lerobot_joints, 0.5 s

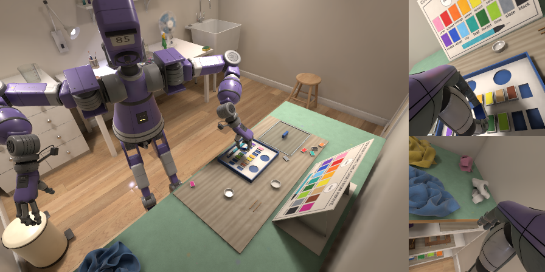R joints 85 116 -80 135 -123 52 -121, 312 -451 187, 0 0 -100, 91 -42 0, 96, tips 15 -12 123, 21 106 124, 4 106 125, -13 107 122. L joints 100 90 -115 130 28 -66 97, 361 392 70, 0 0 -100, -81 -59 0, 15, tips 15 -26 124, 15 -66 126, 6 -44 64, -10 -42 58. Torso joints 495. Base. Camera 967 -173 854, -66 37 -65, 51 86 -3
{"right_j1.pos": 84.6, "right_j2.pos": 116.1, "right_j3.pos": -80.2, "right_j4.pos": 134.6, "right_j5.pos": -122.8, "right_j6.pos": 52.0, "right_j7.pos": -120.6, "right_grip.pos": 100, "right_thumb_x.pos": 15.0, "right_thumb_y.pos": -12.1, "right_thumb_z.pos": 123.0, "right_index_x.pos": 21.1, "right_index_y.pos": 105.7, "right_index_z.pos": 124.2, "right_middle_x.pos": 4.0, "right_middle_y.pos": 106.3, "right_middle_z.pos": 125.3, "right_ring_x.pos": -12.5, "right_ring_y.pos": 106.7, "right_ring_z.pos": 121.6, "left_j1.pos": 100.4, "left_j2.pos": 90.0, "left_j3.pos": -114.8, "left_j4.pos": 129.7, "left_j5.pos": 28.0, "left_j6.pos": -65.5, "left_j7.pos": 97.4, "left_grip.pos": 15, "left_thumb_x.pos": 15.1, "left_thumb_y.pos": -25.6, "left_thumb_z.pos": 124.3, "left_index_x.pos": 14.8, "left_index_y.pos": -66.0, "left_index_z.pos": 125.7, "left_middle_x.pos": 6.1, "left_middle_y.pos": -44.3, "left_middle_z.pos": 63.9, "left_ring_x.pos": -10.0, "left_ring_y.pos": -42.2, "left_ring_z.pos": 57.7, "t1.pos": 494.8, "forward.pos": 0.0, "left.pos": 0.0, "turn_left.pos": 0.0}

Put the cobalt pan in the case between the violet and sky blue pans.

{"right_j1.pos": 84.7, "right_j2.pos": 116.1, "right_j3.pos": -80.0, "right_j4.pos": 134.6, "right_j5.pos": -122.6, "right_j6.pos": 52.2, "right_j7.pos": -120.7, "right_grip.pos": 100, "right_thumb_x.pos": 14.9, "right_thumb_y.pos": -12.0, "right_thumb_z.pos": 123.1, "right_index_x.pos": 21.1, "right_index_y.pos": 105.6, "right_index_z.pos": 124.2, "right_middle_x.pos": 3.9, "right_middle_y.pos": 106.3, "right_middle_z.pos": 125.3, "right_ring_x.pos": -12.6, "right_ring_y.pos": 106.7, "right_ring_z.pos": 121.6, "left_j1.pos": 98.6, "left_j2.pos": 103.5, "left_j3.pos": -115.4, "left_j4.pos": 119.0, "left_j5.pos": 35.4, "left_j6.pos": -34.5, "left_j7.pos": 63.4, "left_grip.pos": 0, "left_thumb_x.pos": 16.0, "left_thumb_y.pos": -34.6, "left_thumb_z.pos": 122.7, "left_index_x.pos": 16.0, "left_index_y.pos": -57.1, "left_index_z.pos": 123.7, "left_middle_x.pos": 6.4, "left_middle_y.pos": -43.8, "left_middle_z.pos": 64.6, "left_ring_x.pos": -10.0, "left_ring_y.pos": -42.2, "left_ring_z.pos": 57.6, "t1.pos": 494.0, "forward.pos": 0.0, "left.pos": 0.1, "turn_left.pos": 0.0}
